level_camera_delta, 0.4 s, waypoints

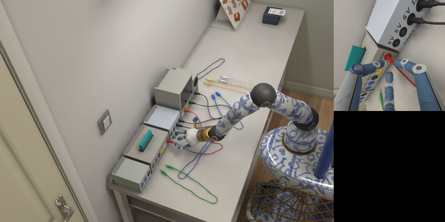R -56 1392 1169, -76 55 35, 50 84 -22, 25, tips 0 -21 147, 18 10 146, -18 10 146. Base. Camera 2287, -6 71 70, 100 8 0

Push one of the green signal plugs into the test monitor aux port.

R505485497491500483501t500499500i501500500m499500500
